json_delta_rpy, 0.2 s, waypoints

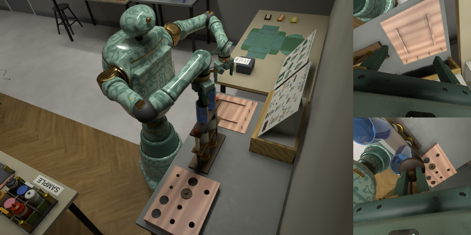R 436 -77 490, 0 -1 -100, 92 -40 0, 18. L 329 347 295, 0 0 -100, 49 87 0, 100. Base. Camera 866 -772 1234, -46 53 -72, 82 56 -11

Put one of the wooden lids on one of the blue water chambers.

{"right": {"position": {"x": -17.8, "y": 17.7, "z": 5.0}, "rotation": {"roll": 0.2, "pitch": 0.3, "yaw": 0.0}, "grip": 0.00}, "left": {"position": {"x": -0.1, "y": -0.2, "z": 0.1}}, "base": {"forward": 0.0, "left": 0.1, "turn_left": 0.0}}
